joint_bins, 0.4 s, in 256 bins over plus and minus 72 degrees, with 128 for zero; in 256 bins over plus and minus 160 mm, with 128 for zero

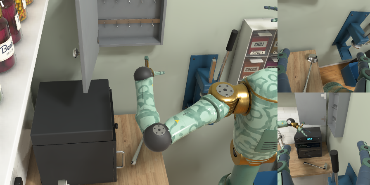R joints 65 32 -4 108 111 -80 75, 341 -99 1571, 13 99 -7, 99 -13 8, 83, tips 0 -50 96, 0 49 97. L joints 99 125 -88 129 -67 44 -105, 277 365 1360, 80 -31 -51, -27 -95 14, 83, tips 0 50 96, 0 -49 97. Torso joints 657. Camera -764 568 2128, 76 -12 -64, -12 -99 4

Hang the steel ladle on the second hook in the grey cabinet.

129 128 128 128 128 128 129 255 128 128 128 128 128 128 108 93 112 116 100 107 146 255 128 128 128 128 128 128 125
